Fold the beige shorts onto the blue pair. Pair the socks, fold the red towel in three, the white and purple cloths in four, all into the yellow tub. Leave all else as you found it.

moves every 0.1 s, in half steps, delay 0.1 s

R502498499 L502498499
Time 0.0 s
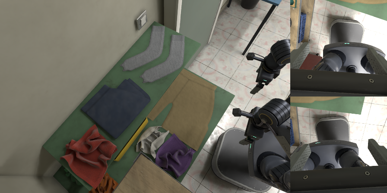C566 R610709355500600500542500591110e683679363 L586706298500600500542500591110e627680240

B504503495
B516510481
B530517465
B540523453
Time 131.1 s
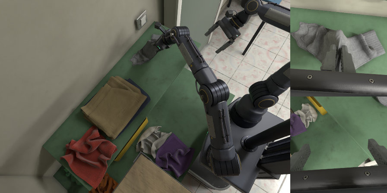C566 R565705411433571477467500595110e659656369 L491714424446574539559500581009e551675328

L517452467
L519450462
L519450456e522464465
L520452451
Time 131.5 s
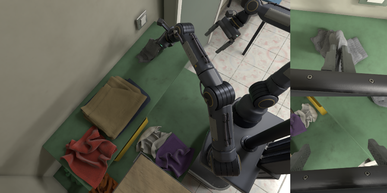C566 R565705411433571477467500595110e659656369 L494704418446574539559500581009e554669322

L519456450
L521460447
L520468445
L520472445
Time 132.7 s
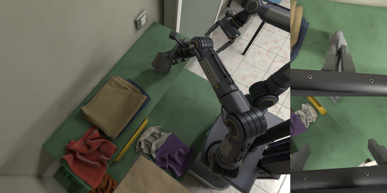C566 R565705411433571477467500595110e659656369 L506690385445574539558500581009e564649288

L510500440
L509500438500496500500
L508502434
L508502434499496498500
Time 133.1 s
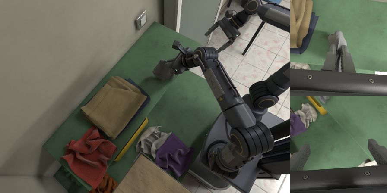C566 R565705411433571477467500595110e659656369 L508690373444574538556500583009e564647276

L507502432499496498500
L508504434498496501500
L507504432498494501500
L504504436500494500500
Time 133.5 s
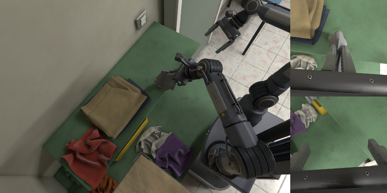C566 R565705411433571477467500595110e659656369 L510691359444574536554500584009e561647262

L503504444
L503504459500496500500
L503502478
hold
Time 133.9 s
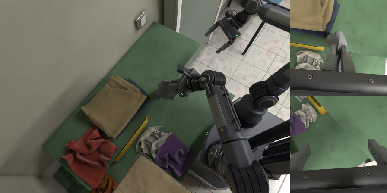C566 R565705411433571477467500595110e659656369 L510692348442574535552500586009e556649250

hold
hold
hold
hold
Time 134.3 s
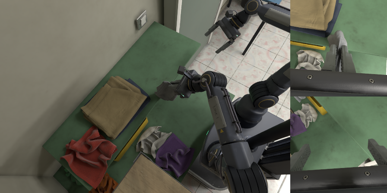C566 R565705411433571477467500595110e659656369 L510692347442574534551500586009e555649250

hold
L499500498
hold
hold
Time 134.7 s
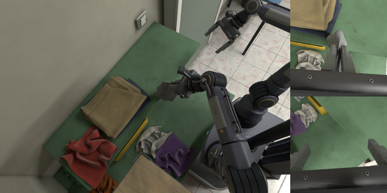C566 R565705411433571477467500595110e659656369 L510692347442574534551500586009e555649250

hold
hold
hold
hold
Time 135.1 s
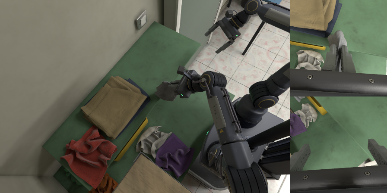C566 R565705411433571477467500595110e659656369 L510692347442574534551500586009e555649250

B496501495
B484504482
L504498494 B469508466
B461510458
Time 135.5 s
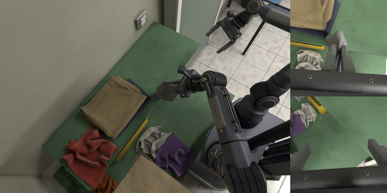C566 R569705411433571478470500595110e663656365 L512693349443575535553500585009e556649249

B463510459
B473507470
hold
hold
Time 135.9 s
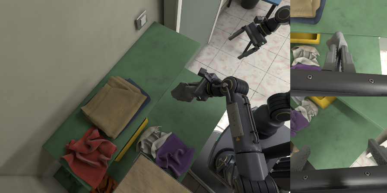C566 R593704400430570486481500598110e679656347 L530692345447574542562500578009e560649243

hold
hold
hold
hold
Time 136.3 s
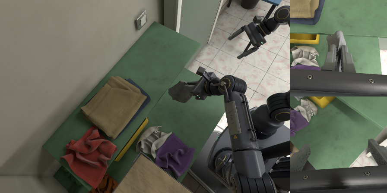C566 R592705402431571486481500598110e679656347 L529693347448574542562500578009e560649243

hold
hold
hold
hold
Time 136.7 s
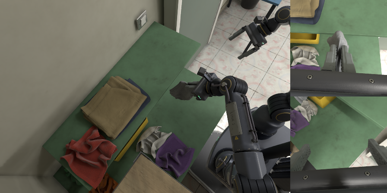C566 R592705401430571486481500598110e679656347 L529693346447574542562500578009e560649243

hold
hold
hold
hold
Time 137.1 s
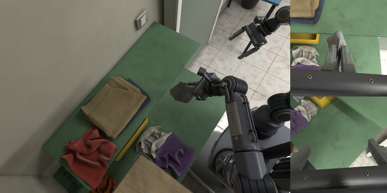C566 R592705401430571486481500598110e679656347 L529692346447574542562500578009e560649243

hold
R501502497 L501502497
R501508497e500510500 L501508497e500510500
R499516498e500520500 L499516498e500520500
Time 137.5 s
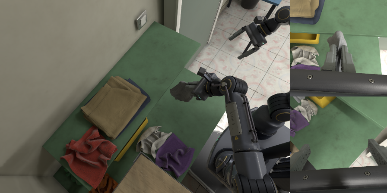C566 R592705401430571486481500598110e679656347 L529693346448574542562500578009e560649243

R499524498e500528500 L499524498e500528500
R501530497e500534500 L501532497e500534500
R501538497e500540500 L501538497e500540500
R501544497e500542500 L501544496e500542500
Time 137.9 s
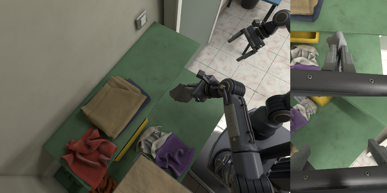C566 R592710401430571486481500598110e679661347 L529698346448574542562500578009e560654243

R499550498e498540501 L499550498e500540500
R499548498e498540501 L499548498e500540500
R499542498e500540500 L501542497e500542500
R501538497e500542500 L501538497e499542498
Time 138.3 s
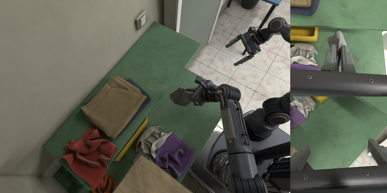C566 R592721402430571486481500598110e679670347 L529709346447574542562500578009e560663243

R501540497e502542499 L501540497e500542500
R501540497e500540500 L501540497e500540500
R501538496e500540500 L501538497e500540500
R499540496e500540500 L499540498e500542500
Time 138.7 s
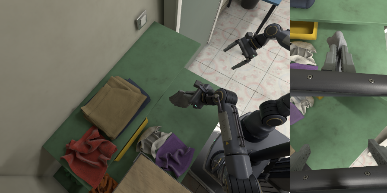C566 R592730402430571486481500598110e679679347 L529718346447574542562500578009e560672243

R499538498e500540500 L499538498e500542500
R502540499e500540500 L501540497e500542500
R501540497e500542500 L501540497e499542498
R501538497e500542500 L501538497e500542500
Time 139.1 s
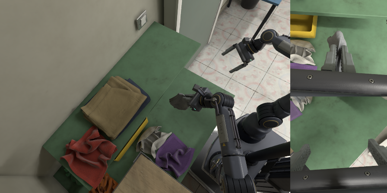C566 R592739401430571486481500598110e679688347 L529727346447574542562500578009e560681243

R499540498e500542500 L499540498e500542500
R501540497e500544500 L499542498e500544500
R499540498e500542500 L499540498e500542500
R501540497e500542500 L501538496e499542498
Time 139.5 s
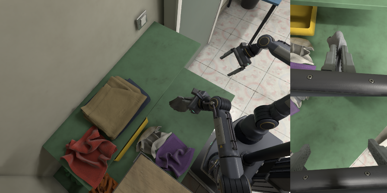C566 R592748401430571486481500598110e679697347 L529736346447574542562500578009e560691243

R501542497e500542500 L501542497e499542498
R501542497e500542500 L501542497e500542500
R499542498e500542500 L499542498e500542500
R499542498e500544500 L501542497e500544500
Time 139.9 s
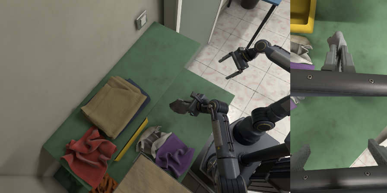C566 R592757401430571486481500598110e679706347 L529745346447574542562500578009e560700243

R499538498e500542500 L501538497e500542500
R501540497e500542500 L501540497e500542500
R502540499e500542500 L499542498e500542500
R502540499e500544500 L499542498e500542500
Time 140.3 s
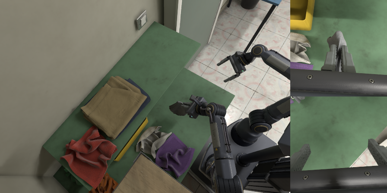C566 R592766401430571486481500598110e679715347 L529754346447574542562500578009e560709243

R499540498e500542500 L499540498e500542500
R499540498e500542500 L501540497e500542500
R499540498e500542500 L501540497e500542500
R501536497e502542499 L499536498e498542501
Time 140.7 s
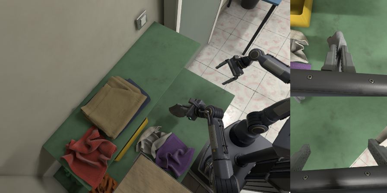C566 R592775401430571486481500598110e679725347 L529763346447574542562500578009e560718243

R501528497e502540499 L499528498e498540501
R501522497e502534499 L501522497e500534500
R499512498e500520500 L501512497e500520500
R499504498
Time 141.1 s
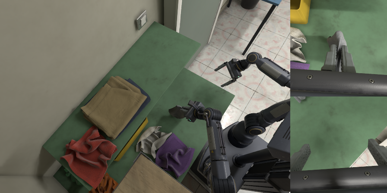C566 R592782401431571486481500598110e679733347 L529770346447574542562500578009e560727243

R499502498 L499502498
hold
hold
hold
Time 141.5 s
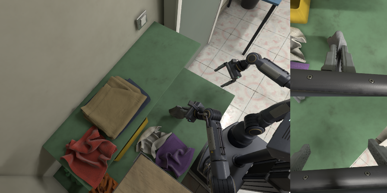C566 R592783401430571486481500598110e679734347 L529771346447574542562500578009e560727243

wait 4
L494500508503500503500
L485500520506500506500
L474500530508498510500
L468500538511498513500
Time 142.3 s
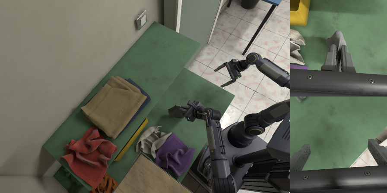C566 R592783401430571486481500598110e679734347 L527771348446572543562500578009e561727244

L465500541511498513500
L463500542511498513500
L462500540511498513500
L462500540511498513500
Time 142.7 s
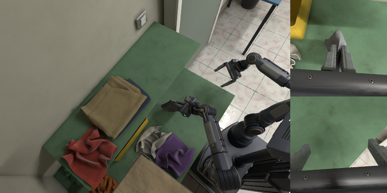C566 R592783401430571486481500598110e679734347 L521771356439565546561500579009e566725252

L461500536510498511500
L461500534509498510500
L460500532509498510500
L459502530508498510500
